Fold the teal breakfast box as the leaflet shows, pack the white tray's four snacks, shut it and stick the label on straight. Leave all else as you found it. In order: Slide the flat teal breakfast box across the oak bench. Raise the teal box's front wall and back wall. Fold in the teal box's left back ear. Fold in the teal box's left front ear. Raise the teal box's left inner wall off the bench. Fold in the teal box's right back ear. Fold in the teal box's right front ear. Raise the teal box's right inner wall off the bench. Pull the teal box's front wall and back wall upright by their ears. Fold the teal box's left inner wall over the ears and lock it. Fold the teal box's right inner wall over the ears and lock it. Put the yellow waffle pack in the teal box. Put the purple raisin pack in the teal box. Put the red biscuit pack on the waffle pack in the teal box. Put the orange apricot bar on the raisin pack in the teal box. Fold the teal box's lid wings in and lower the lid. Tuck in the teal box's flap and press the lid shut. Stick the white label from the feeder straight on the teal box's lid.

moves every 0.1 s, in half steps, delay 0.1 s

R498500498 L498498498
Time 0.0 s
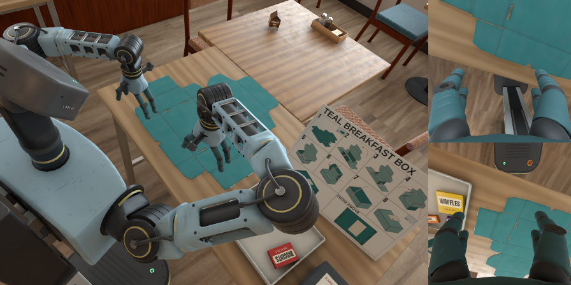C553 R511676374500600500418500557112t519434631i519566631m481566631r481434631e540608304 L452689430500600500582500443112t519566631i519434631m481434631r481566631e376643437

R498494498 L498494498
R498484498e500486502 L498484498e502486500
R500468500e500470502 L500470498e502470500
R500452500e500456502 L500454498e502456500
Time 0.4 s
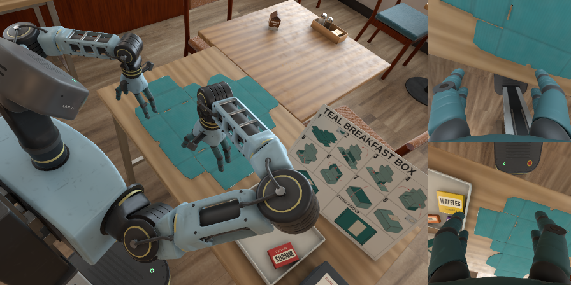C553 R511674374500600500418500557112t519434631i519566631m481566631r481434631e540608304 L452687430500600500582500443112t519566631i519434631m481434631r481566631e376642438

R498440498e500448500 L498440498e502448500
R498438498e500446500 L498436500e502444500
R498442498e500446502 L498440500e502446500
R498446498e500448502 L498446500e502448500
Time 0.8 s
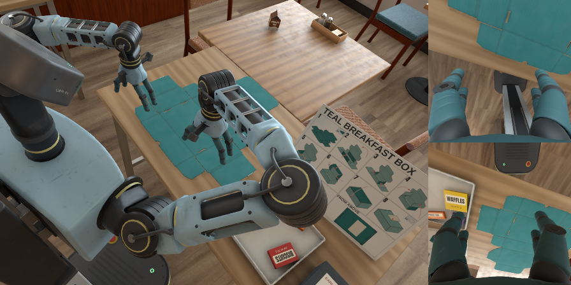C553 R512664374500600500418500557112t519434631i519566631m481566631r481434631e540600304 L452677430500600500582500443112t519566631i519434631m481434631r481566631e376634437

R498448498e500448502 L498450498e502450500
R498448498e500448502 L498450498e502450500
R498448498e500448502 L498448498e502448500
R498450498e500450502 L498448498e502450500
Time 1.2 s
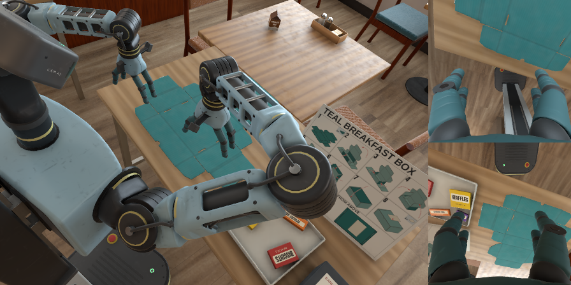C553 R511654374500600500418500557112t519434631i519566631m481566631r481434631e540589304 L452668430500600500582500443112t519566631i519434631m481434631r481566631e376623438

R498450498e500450502 L498450498e502450500
R500450500e499450504 L498450498e502452500
R500452500e501450504 L500452498e502452500
R498460498e503452505 L500460500e500454500
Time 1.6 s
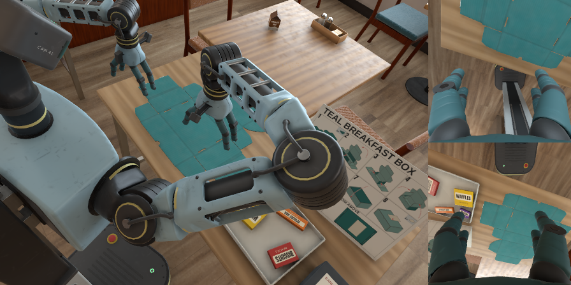C553 R512646374500600500418500557112t519434631i519566631m481566631r481434631e540580304 L452659430500600500582500443112t519566631i519434631m481434631r481566631e376614438

R498476498e501466504 L500476500e500468500
Re501484504 L498490498
hold
hold
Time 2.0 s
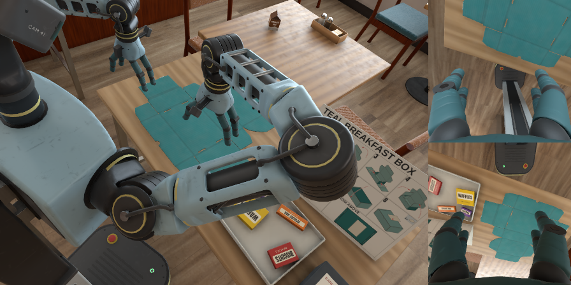C553 R511643374500600500418500557112t519434631i519566631m481566631r481434631e540576304 L452656430500600500582500443112t519566631i519434631m481434631r481566631e376610438

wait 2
B500502498
B498509491
L498498500 B496522479
B495536466
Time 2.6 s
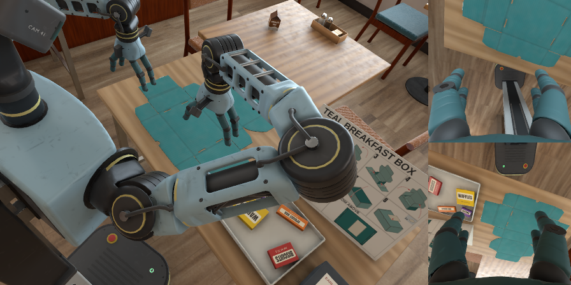C553 R511643374499600500418499558112t519434631i519566631m481566631r481434631e539576304 L452656430500600500582500443112t519566631i519434631m481434631r481566631e376610438

B494548455
B493556448
B492560445
B493559445
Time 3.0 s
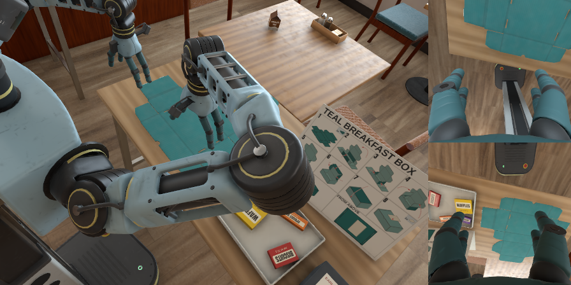C553 R500643372500600500426500567112t519434631i519566631m481566631r481434631e520576299 L448656434500600500574500433112t519566631i519434631m481434631r481566631e374610452

B493555448
B494547456
B495535466
B497521479
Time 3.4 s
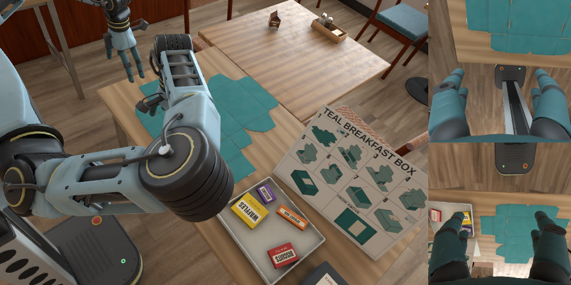C553 R486643371500600500437500577112t519434631i519566631m481566631r481434631e495576296 L444656441500600500564500423112t519566631i519434631m481434631r481566631e374610469

hold
hold
hold
hold
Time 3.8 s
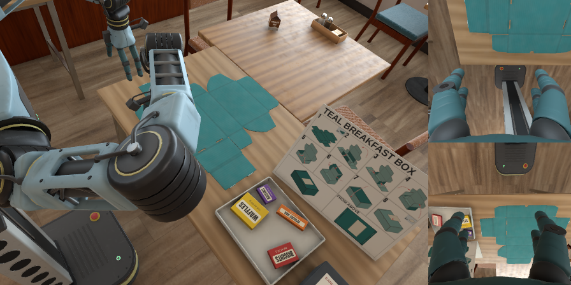C553 R484643371500600500439500580112t519434631i519566631m481566631r481434631e489576295 L444656442500600500561500421112t519566631i519434631m481434631r481566631e375610473

hold
hold
hold
hold
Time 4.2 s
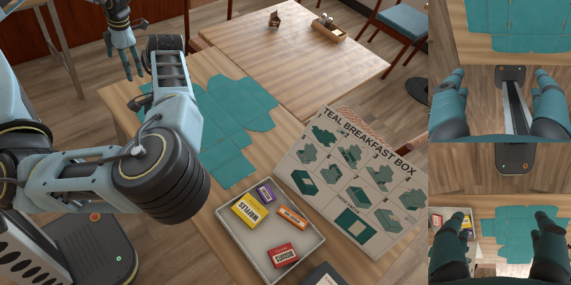C553 R483643371500600500439500580112t519434631i519566631m481566631r481434631e489576295 L444656442500600500561500421112t519566631i519434631m481434631r481566631e375610473

hold
hold
R496498501502498500500
R491498509503492505500
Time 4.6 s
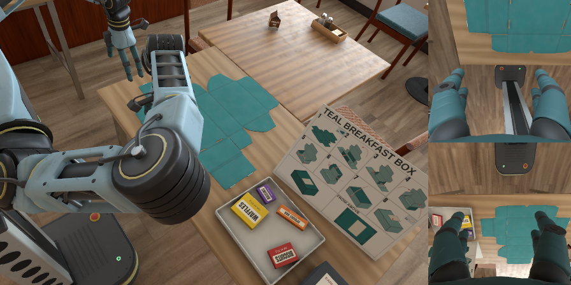C553 R484643371500600500439500580112t519434631i519566631m481566631r481434631e489576295 L444656442500600500561500421112t519566631i519434631m481434631r481566631e375610473

R485500520507482509500
R480500532512472514500e516520512
R474498541518462519500e520530515
R467496550523454521500e526540516
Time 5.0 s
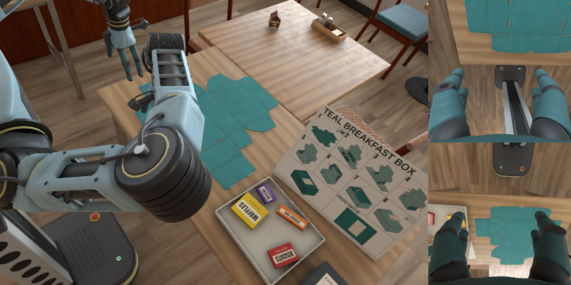C553 R482643374495600503433494574112t519434631i519566631m481566631r481434631e490577297 L444656442500600500561500421112t519566631i519434631m481434631r481566631e375610473

R464490560531446524500e528548516
R461486567539442527500e530556516
R462478574549438529500e528560514
R465470576561434528500e528572516
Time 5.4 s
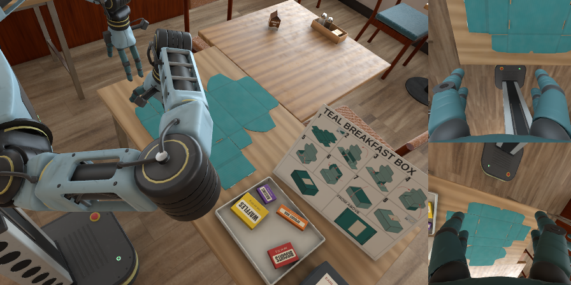C553 R476642384479597515417474549112t519434631i519566631m481566631r481434631e495584299 L444656442500600500561500421112t519566631i519434631m481434631r481566631e375610473

R473460579571434526500e527580510
R485450579582438523500e524588505
R506442577592446521500e518594498
R531436571601456514500e513604494
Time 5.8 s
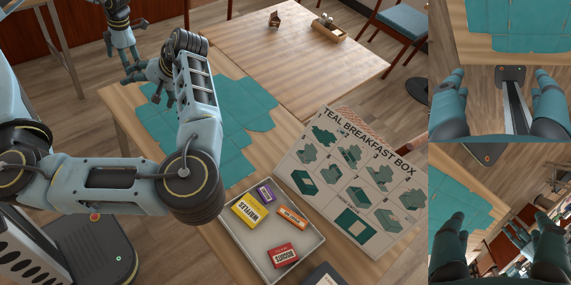C553 R470634400452578539414450493112t519434631i519566631m481566631r481434631e500600302 L444656442500600500561500421112t519566631i519434631m481434631r481566631e374610473

R560436561610468507500e506608487 Le502502500
R593440547613484497500e497608477
R627448531615502485500e488608470
R660464510610522475500e480606467
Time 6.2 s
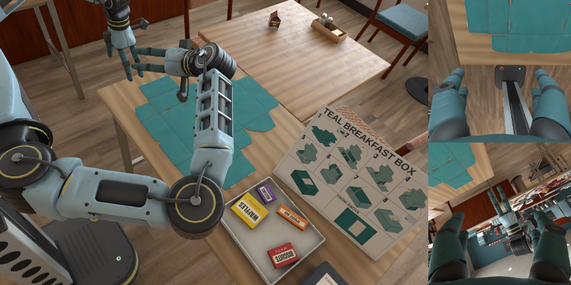C553 R478624410439547564421462452112t519434631i519566631m481566631r481434631e501614301 L444656442500600500561500421112t519566631i519434631m481434631r481566631e374610473

R692486486604542466500e471602458
R725526478591566458500e465598463
R748594501566594461500e467594491
R742670535530614470500e472588526
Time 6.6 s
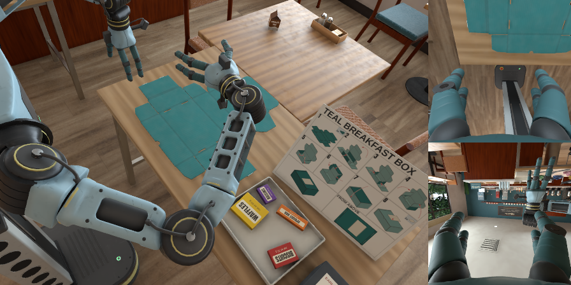C553 R509619411459508591409508458112t519434631i519566631m481566631r481434631e497631294 L444656442500600500561500421112t519566631i519434631m481434631r481566631e374610473

R711724555498620482500e476580555
R673722548477618493500e480566570
R643668530473612504500e481552578
R622594510479606519500e485538583
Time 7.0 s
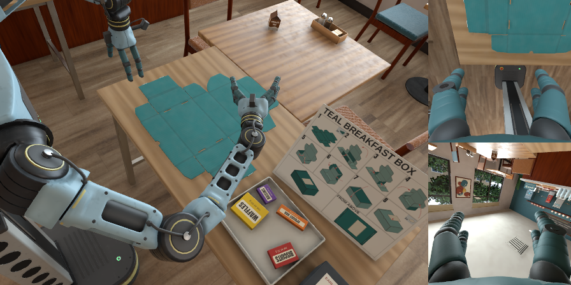C553 R552654419530502595407524529112t519434631i519566631m481566631r481434631e492647305 L444656442500600500561500421112t519566631i519434631m481434631r481566631e375610473

R599538497489600537500e486526587
R570522489491590551500e486518587
R534532486489576563500e482514586
R497550490484560571500e479512584
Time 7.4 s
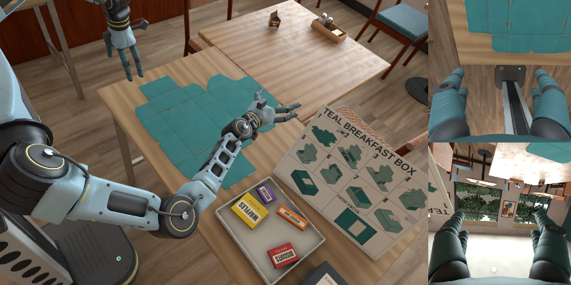C553 R569663418571516569429514569112t519434631i519566631m481566631r481434631e490650315 L444656442500600500561500421112t519566631i519434631m481434631r481566631e374610473

R463568491478544576500e477510578
R439588486471526577500e472514569
R437600473469506568500e469520548
R455602460471490551500e470526526
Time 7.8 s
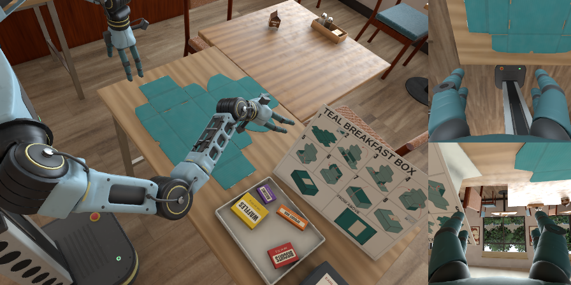C553 R567675415573553543450498587112t519434631i519566631m481566631r481434631e486653327 L444656442500600500561500421112t519566631i519434631m481434631r481566631e374610473

R479592449478482531500e475528505
R497576447486480516500e478526495
R505562450489484507500e483520492
R503546460494488503500e487516492
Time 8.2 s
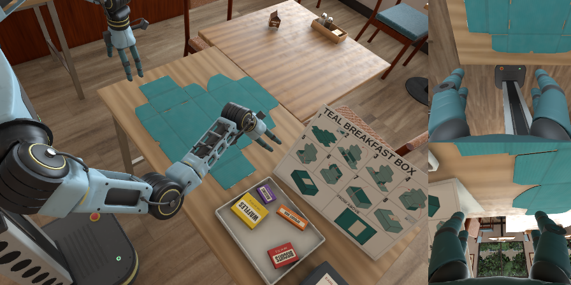C553 R561692408555574539444498583112t519434631i519566631m481566631r481434631e481658328 L444656442500600500561500421112t519566631i519434631m481434631r481566631e374610473

R502532472494492501500e493510495
R500518484e496506499
hold
R499500496
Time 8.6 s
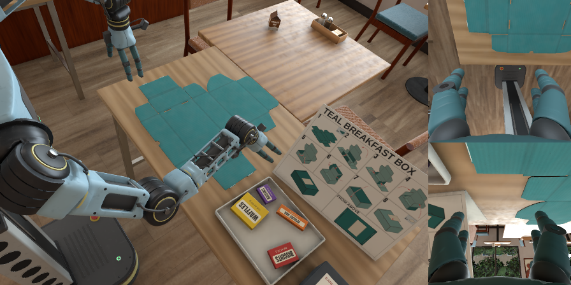C553 R562699402551577539439500579112t519434631i519566631m481566631r481434631e479661327 L444656442500600500561500421112t519566631i519434631m481434631r481566631e374610473

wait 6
R496496497
hold
hold
hold
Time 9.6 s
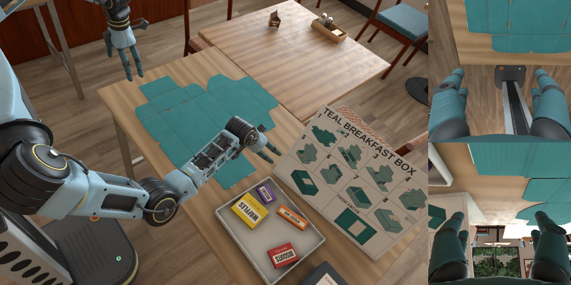C553 R562699402551577539439500579112t519434631i519566631m481566631r481434631e479661326 L444656442500600500561500421112t519566631i519434631m481434631r481566631e374610473

hold
L501500496496498499500
L511502491486496496500
L527502481471488492500
L550502474452478485500
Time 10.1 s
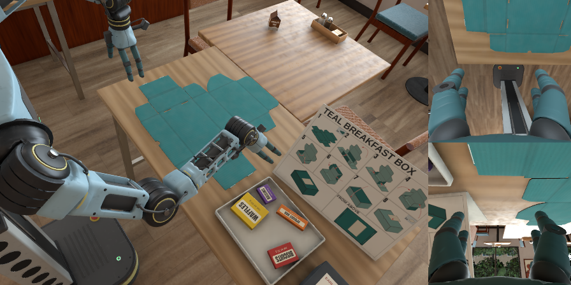C553 R562698402551577539439500579112t519434631i519566631m481566631r481434631e479661326 L445656441501600495562496422112t519566631i519434631m481434631r481566631e374610473

L574496472431466476500
L601482481412452468500
L628464511396434460500
L646450566385412452500
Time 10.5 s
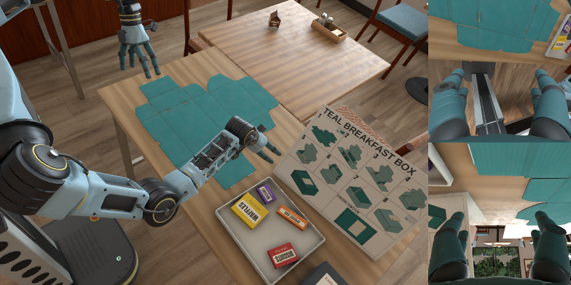C553 R562698402551577539439500579112t519434631i519566631m481566631r481434631e479661326 L462654436523585452574453453112t519566631i519434631m481434631r481566631e374619473

L653446650378386445500
L634460750374358445500
R498498500 L592492829371334452500
L556520831357332466500
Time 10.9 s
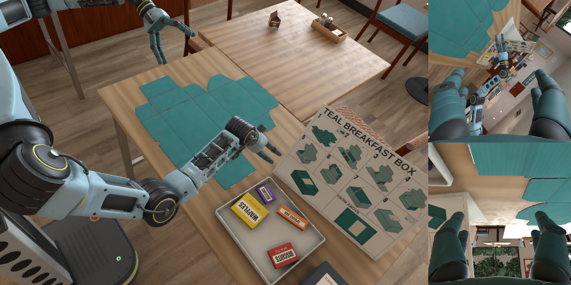C553 R562699402551577539439500579112t519434631i519566631m481566631r481434631e479661326 L486645462575535444561430537112t519566631i519434631m481434631r481566631e372629471

L545530750334350477500
L558528641306380474500
L567532556287404465500
L564550505274420457500e565576436
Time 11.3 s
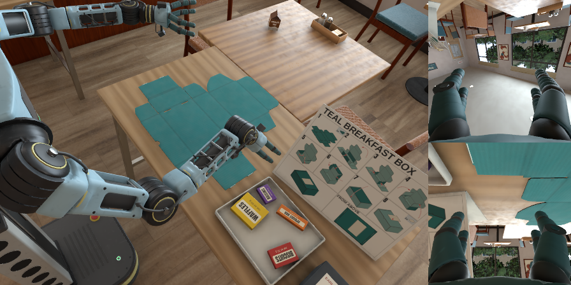C553 R561698402551577539439500579112t519434631i519566631m481566631r481434631e479661326 L496648504600497509492507599112t519566631i519434631m481434631r481566631e371643466

L554574475266430452500e572570427
L553590451265438448500e583558421
L554596431269442446500e590544417
L539604435282440452500e581528426
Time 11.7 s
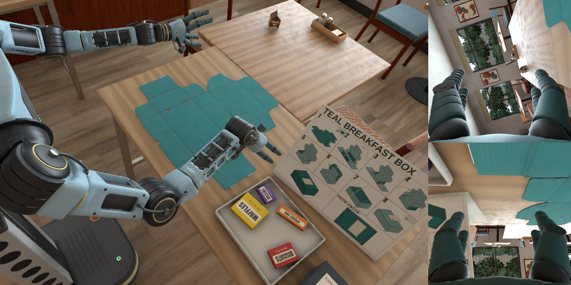C553 R562698402551577539439500579112t519434631i519566631m481566631r481434631e479661326 L506660501588513545483598506112t519566631i519434631m481434631r481566631e382654455

L501610462307432464500e558518443
L451618501337424480500e529514466
L411616532368418494500e504512482
L389606543393420504500e493510493
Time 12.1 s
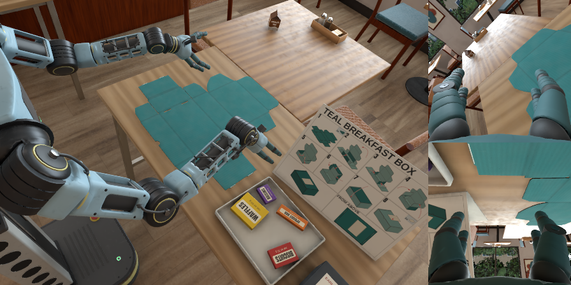C553 R562699402551577539439500579112t519434631i519566631m481566631r481434631e479661326 L505681496575549544520547414112t519566631i519434631m481434631r481566631e392659445

L389590541416430507500e488508498
L403568531438442508500e488506500
L429546521458458508500e492502503
L456524512477474507500
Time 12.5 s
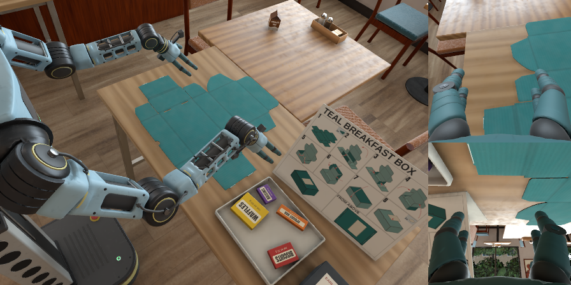C553 R562698402551577539439500579112t519434631i519566631m481566631r481434631e479661326 L487696503556573540554504416112t519566631i519434631m481434631r481566631e390661444

hold
L492502503498496502500
hold
hold
hold
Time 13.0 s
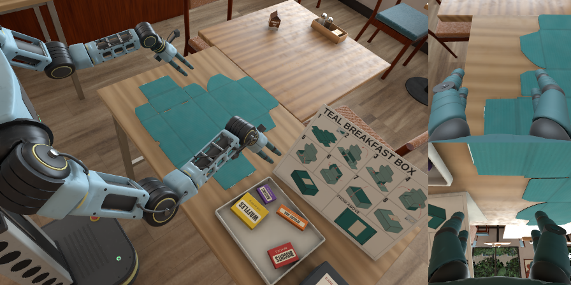C553 R562698402551577539439500579112t519434631i519566631m481566631r481434631e479661326 L484699504551577539561500421112t519566631i519434631m481434631r481566631e389661444

hold
hold
L496496497
hold
L496496497
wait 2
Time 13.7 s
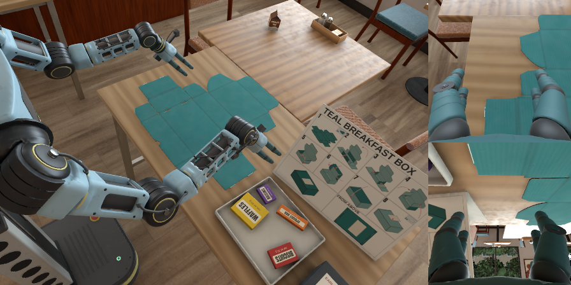C553 R562698402551577539439500579112t519434631i519566631m481566631r481434631e479661326 L483699504551577539561500421112t519566631i519434631m481434631r481566631e389662444

Rt500509500i500491500m500491500r500509500 Lt500490500i500509500m500509500r500490500
Rt500512500i500488500m500488500r500512500 L496498499t500488500i500512500m500512500r500488500
Rt500511500i500489500m500489500r500511500 Lt500489500i500512500m500511500r500488500
Rt500511499i500489499m500489499r500511499 Lt500489500i500511500m500511500r500489500
Rt500511500i500489500m500489500r500511500 L498498498t500489500i500511500m500511500r500489500
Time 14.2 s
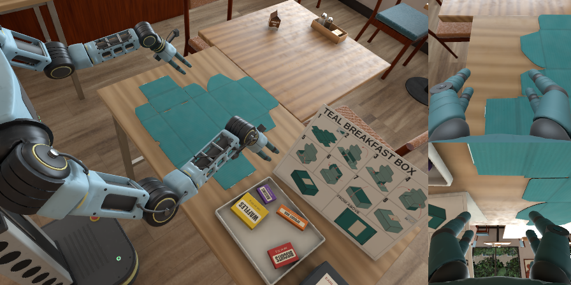C553 R562698402551577539439500579090t519447631i519554631m481554631r481446631e479661326 L483698504551577539561500421090t519553631i519447631m481446631r481553631e388662444

Rt500511500i500489500m500489500r500511500 Lt500489500i500511500m500511500r500489500
Rt500512500i500488500m500488500r500512500 Lt500489500i500511500m500511500r500489500
Rt500512500i500489500m500489500r500511500 Lt500489500i500511500m500511500r500489500
Rt500512500i500489500m500489500r500511500 Lt500489500i500511500m500511500r500489500
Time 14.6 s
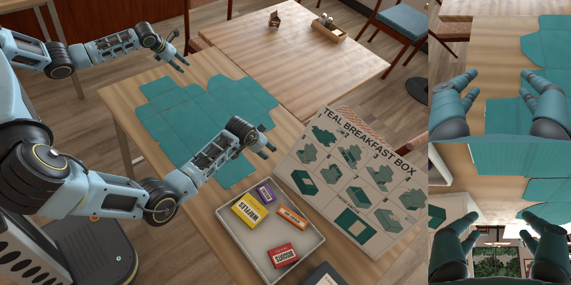C553 R562698402551577539439500579066t519460631i519542631m481542631r481458631e479661326 L483698504551577539561500421067t519541631i519457632m481457632r481542631e388662444

Rt500512500i500488500m500488500r500512500 Lt500488500i500511500m500511500r500489500
Rt500512500i500488500m500488500r500512500 Lt500488500i500511500m500511500r500488500
Rt500505500i500488500m500488500r500512500 Lt500494500i500512500m500512500r500488500
Rt500505500i500494500m500494500r500505500 Lt500495499i500506499m500506499r500494499
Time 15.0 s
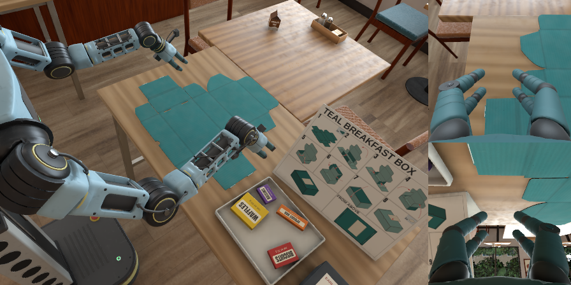C553 R562698402551577539439500579039t519474631i519529631m481529631r481471631e479661326 L483698504551577539561500421041t519527632i519470632m481469632r481530632e388662444

Rt500501499i500498499m500498499 Li500506499m500506499r500495499
R498508500t500507499i500493498m500493498r500507498 L498506500t500495499i500505499m500505499r500495499
R500520498t500501499i500497499m500497499r500503499 L498520500t500499500i500501500m500501500r500499500
R500542498t500504499i500492498m500492498r500508498 L500542498t500497500i500505499m500505499r500495499
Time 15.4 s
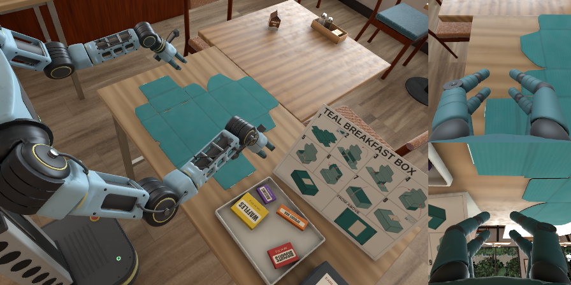C553 R562700402551577539439500579027t519479630i519522630m481522630r481478630e479661327 L483700504551577539561500421029t519522631i519477631m481477631r481523631e389662444

R500564498t500498501i500501501m500501501r500499501 L502566498t500501500i500500501m500500501r500501500
R500574498t500498501 L502574498
R498570498r500497501 L500570498i500498500m500499500
R498552498 L498552498i500499500r500501501
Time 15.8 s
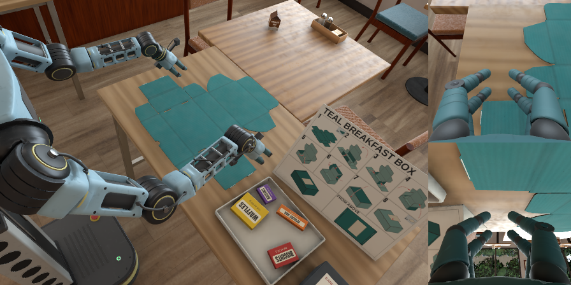C553 R562710402551577539439500579028t519478631i519522631m481522631r481478631e478661328 L484710504551577539561500421029t519523631i519477631m481477631r481523631e390662443

R496534497 L496534497
R495516495 L495516495
R489506492 L489506492
R480504485500500500500 L480504485
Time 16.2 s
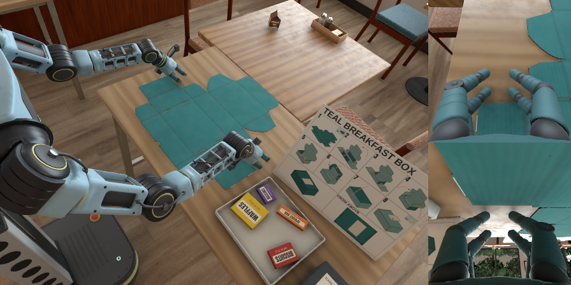C553 R562715402551577539439500579029t518477631i519522631m481523631r481477631e478661329 L484715504551576539561500421030t519523631i519477631m481477631r481523631e391662442

R469504478i500501500 L469504478
R454504468 L454504468
R441504458500500500500 L443504460
R434502451 L432504454
